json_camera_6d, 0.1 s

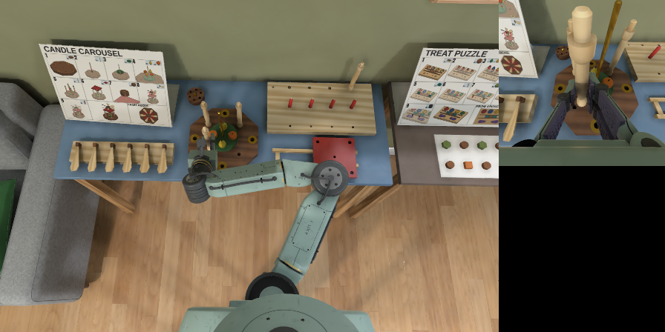R -138 -84 1176, 3 -58 81, 100 3 -2, 17. Base. Camera 1236, 0 -33 -94
{"arm": {"position": [-0.138, -0.084, 1.176], "rotation": [0.012, -0.813, -0.582, 0.999, 0.028, -0.018], "gripper": 0.017}, "base": [0.000, 0.000, 0.000]}

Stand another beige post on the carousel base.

{"arm": {"position": [-0.156, -0.079, 1.197], "rotation": [0.014, -0.813, -0.583, 1.000, 0.023, -0.007], "gripper": 0.010}, "base": [0.000, 0.000, 0.000]}
